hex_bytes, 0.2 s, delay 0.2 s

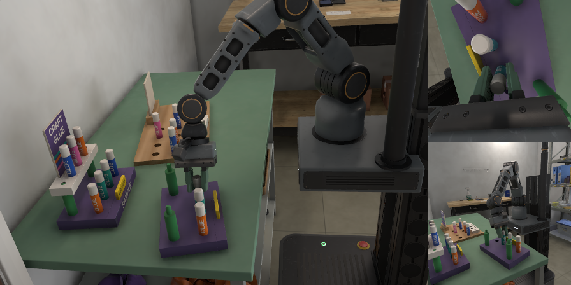R -99 593 837, -3 92 -39, -100 1 9, 24. Base. Camera 678, -5 49 87, 100 10 0

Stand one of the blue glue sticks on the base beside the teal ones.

80B8047C8800800800A07800800800
